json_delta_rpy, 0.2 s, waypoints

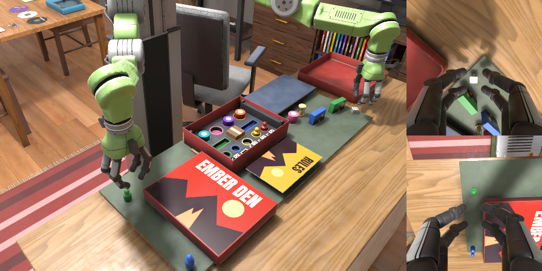R 412 -436 928, 0 0 -100, 1 100 0, 26, tips 18 -21 147, 18 21 147, -18 21 147, -18 -21 147. L 628 390 876, 4 4 -100, 68 -73 0, 27, tips 18 22 147, 18 -22 147, -18 -21 146, -18 22 146. Base. Camera 969 -731 1546, -55 54 -63, 70 71 0

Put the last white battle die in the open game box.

{"right": {"position": {"x": 0.0, "y": 0.2, "z": 0.1}, "thumb": {"thumb_x": 0.0, "thumb_y": 0.5, "thumb_z": 0.3}, "index": {"index_x": 0.0, "index_y": -0.3, "index_z": 0.1}, "middle": {"middle_x": 0.0, "middle_y": 0.1, "middle_z": 0.1}, "ring": {"ring_x": 0.0, "ring_y": -0.2, "ring_z": 0.1}}, "left": {"position": {"x": -0.2, "y": 0.4, "z": -20.2}, "rotation": {"roll": -0.1, "pitch": 0.1, "yaw": -0.1}, "thumb": {"thumb_x": 0.0, "thumb_y": 0.0, "thumb_z": -0.2}, "index": {"index_x": 0.0, "index_y": -0.1, "index_z": -0.1}, "middle": {"middle_x": 0.0, "middle_y": -0.3, "middle_z": 0.1}, "ring": {"ring_x": 0.0, "ring_y": 0.4, "ring_z": 0.1}}, "base": {"forward": 0.1, "left": 0.0, "turn_left": 0.0}}
